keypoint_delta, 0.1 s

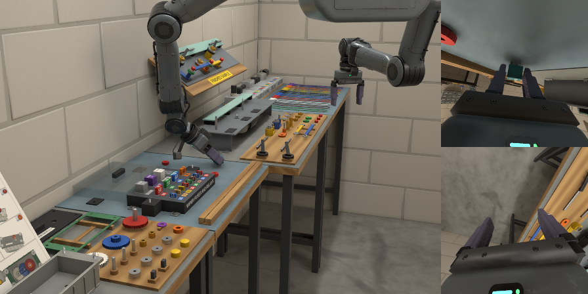R 486 435 2040, 0 100 0, -98 0 -21, 94. L -14 581 1789, 64 71 29, -43 1 90, 37. Base. Camera 610, 0 29 96, 100 0 0

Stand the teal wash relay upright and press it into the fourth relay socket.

R500500500 L500500500497499505502499496 B500500500
